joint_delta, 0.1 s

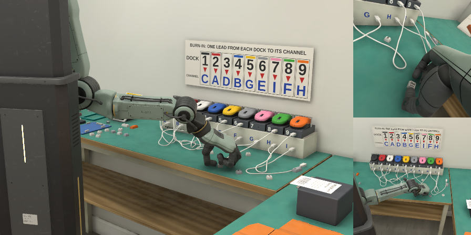R joints 86 4 84 18 -53 -8, 205 -512 0, 23 4 -97, 18 -98 0, 14, tips 22 33 129, 23 80 130, 8 52 89, -13 48 80. Torso joints 735. Base. Camera -1298 -672 552, 95 20 -24, 21 -98 0

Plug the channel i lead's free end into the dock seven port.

R500499515497487505501t500500500i500500500m500500500r500500499
